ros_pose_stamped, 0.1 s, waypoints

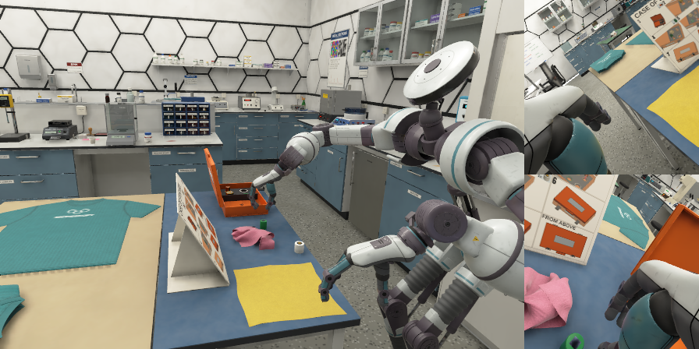R 667 -316 897, 2 0 -100, 93 -37 1, 32, tips 22 32 153, 30 84 154, 6 84 154. L 590 442 970, 17 -3 -98, -97 14 -18, 119, tips 22 14 152, 30 -130 154, 6 -130 154. Base. Camera 931 1057 1445, -18 -94 -28, -98 18 3
right_pose: {position: {x: 0.6668, y: -0.3158, z: 0.8966}, orientation: {x: 0.828, y: 0.561, z: 0.008, w: 0.003}}
right_gripper: {position: 0.0321}
right_thumb: {thumb_x: 0.0217, thumb_y: 0.0317, thumb_z: 0.1526}
right_index: {index_x: 0.0297, index_y: 0.0843, index_z: 0.1543}
right_middle: {middle_x: 0.0063, middle_y: 0.0842, middle_z: 0.1539}
left_pose: {position: {x: 0.5895, y: 0.4420, z: 0.9696}, orientation: {x: -0.652, y: 0.753, z: -0.068, w: 0.057}}
left_gripper: {position: 0.1190}
left_thumb: {thumb_x: 0.0216, thumb_y: 0.0136, thumb_z: 0.1519}
left_index: {index_x: 0.0299, index_y: -0.1296, index_z: 0.1536}
left_middle: {middle_x: 0.0058, middle_y: -0.1301, middle_z: 0.1545}
base: {forward: 0.0000, left: 0.0000, turn_left: 0.000}

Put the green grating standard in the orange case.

right_pose: {position: {x: 0.6589, y: -0.2861, z: 0.8941}, orientation: {x: 0.849, y: 0.528, z: 0.006, w: 0.000}}
right_gripper: {position: 0.0326}
right_thumb: {thumb_x: 0.0216, thumb_y: 0.0319, thumb_z: 0.1526}
right_index: {index_x: 0.0300, index_y: 0.0849, index_z: 0.1544}
right_middle: {middle_x: 0.0064, middle_y: 0.0840, middle_z: 0.1538}
left_pose: {position: {x: 0.5896, y: 0.4419, z: 0.9697}, orientation: {x: -0.651, y: 0.754, z: -0.067, w: 0.058}}
